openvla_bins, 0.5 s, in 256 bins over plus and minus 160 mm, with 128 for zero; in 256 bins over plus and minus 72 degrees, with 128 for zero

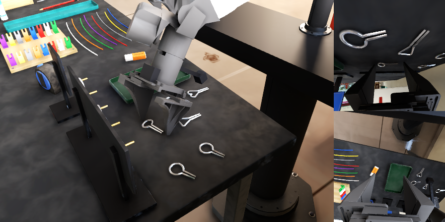R 5 -264 776, 0 77 64, 63 50 -60, 75. L -23 25 649, -38 91 16, 74 40 -54, 75. Camera 453, -5 -76 -65

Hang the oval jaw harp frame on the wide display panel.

128 128 128 128 128 128 255 126 128 129 128 128 129 150
